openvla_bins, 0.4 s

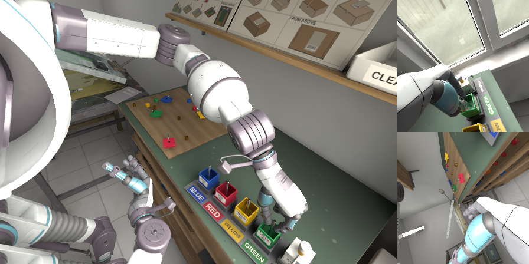R -242 99 640, -69 -72 7, 9 2 100, 119, tips 21 -14 152, 30 130 154, 6 130 155. L 192 232 528, 1 80 60, -75 -39 53, 0, tips 21 -45 153, 24 -72 155, 9 -56 78. Base. Camera 1395, 3 -77 -63

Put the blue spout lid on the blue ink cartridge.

128 128 128 128 128 128 255 128 128 128 128 128 128 128 128 128 128 128 128 128 128 128 14 128 131 128 127 124 128 128 129 136 128 128 128
